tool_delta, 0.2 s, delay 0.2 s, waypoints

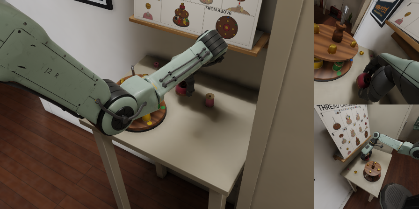R 34 732 824, 0 100 1, -46 0 89, 49, tips 19 21 149, 31 89 150, 8 90 150, -13 51 68. Camera 800, -5 70 71, 100 8 0

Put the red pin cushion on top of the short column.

R548492423500501500485t501509499i499496499m500495499r500500500
